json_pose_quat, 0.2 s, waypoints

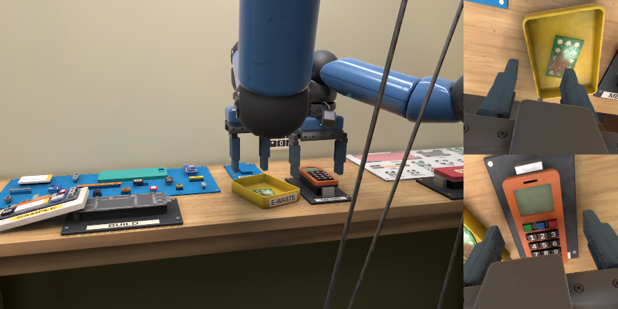R 411 -152 47, 0 0 -100, -35 -94 0, 94. L 448 5 76, 0 0 -100, -35 -94 0, 51. Base. Camera -291 524 340, 81 -52 -26, -54 -84 -1
{"right": {"position": [0.411, -0.152, 0.047], "rotation": [0.001, 0.984, -0.179, 0.000], "gripper": 0.094}, "left": {"position": [0.448, 0.005, 0.076], "rotation": [0.000, 0.984, -0.179, 0.001], "gripper": 0.051}, "base": [0.000, 0.000, 0.000]}

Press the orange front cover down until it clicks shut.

{"right": {"position": [0.411, -0.152, 0.053], "rotation": [0.000, 0.984, -0.179, 0.001]}}
